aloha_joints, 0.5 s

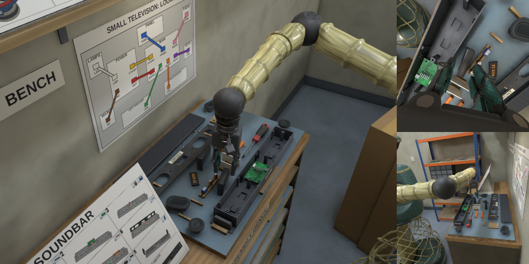R joints 104 38 77 108 100 83 -19, 703 -90 114, -1 0 -100, 100 -7 -1, 40. Torso joints 570. Base. Camera 631 727 897, 15 -77 -62, -98 -18 -1
[1.818, 0.671, 1.353, 1.880, 1.743, 1.455, -0.327, 0.36, 0.570, 0.000, 0.000, 0.000]

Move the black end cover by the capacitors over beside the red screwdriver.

[1.818, 0.665, 1.349, 1.870, 1.744, 1.451, -0.289, 0.36, 0.570, 0.000, 0.000, 0.000]
